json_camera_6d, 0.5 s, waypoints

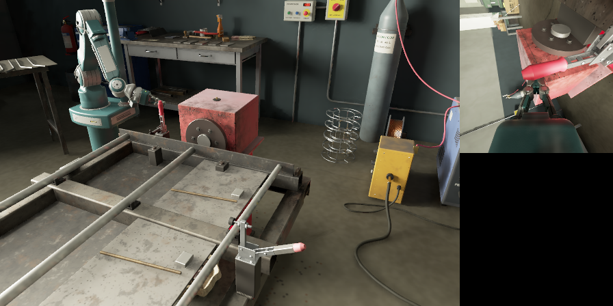R -297 -217 1472, 94 34 8, -34 81 48, 0. Base. Camera 1460, -2 -89 -46
{"arm": {"position": [-0.297, -0.217, 1.472], "rotation": [-0.099, 0.473, -0.876, -0.336, 0.812, 0.477], "gripper": 0.000}, "base": [0.000, 0.000, 0.000]}

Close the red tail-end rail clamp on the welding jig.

{"arm": {"position": [-0.391, -0.250, 1.467], "rotation": [-0.113, 0.472, -0.874, -0.332, 0.811, 0.481], "gripper": 0.000}, "base": [0.001, 0.000, -0.001]}
